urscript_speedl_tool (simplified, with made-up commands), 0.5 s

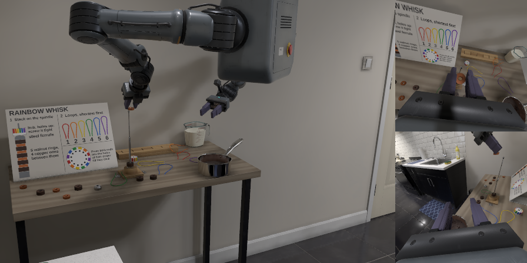R 50 371 1667, -49 29 -82, -87 -7 49, 43. L -257 309 1519, -32 68 66, 90 0 44, 24. Base. Camera 617, 0 26 96, 100 -2 0

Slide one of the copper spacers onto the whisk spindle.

right: speedl(in_tool([0.000, 0.000, 0.000, 0.00, 0.00, 0.00]), a=5)
right: rq_move(139)
left: speedl(in_tool([0.033, 0.005, 0.064, 0.00, 0.00, 0.00]), a=5)
left: rq_move(255)
set_base([0.000, 0.000, 0.000])
